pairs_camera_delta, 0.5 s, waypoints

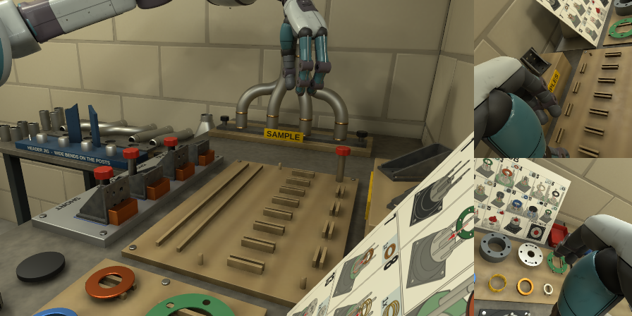R -342 -101 186, -2 94 33, 70 25 -67, 119, tips 21 -14 152, 30 130 154, 6 130 155. L 123 -151 691, -4 94 33, -34 -32 88, 44, tips 21 -26 153, 34 -90 155, 9 -91 154. Base. Camera 295, 2 -94 -33

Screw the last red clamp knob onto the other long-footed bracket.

R: position x=+0 y=+0 z=+0 | L: position x=+88 y=+25 z=+7 rotation rx=+1.1 ry=-29.1 rz=-11.1 grip=+1 thumb thumb_x=+0 thumb_y=+0 thumb_z=+0 index index_x=+0 index_y=+0 index_z=-1 middle middle_x=+0 middle_y=+0 middle_z=+0 | base forward=+0 left=+0 turn_left=+0.0
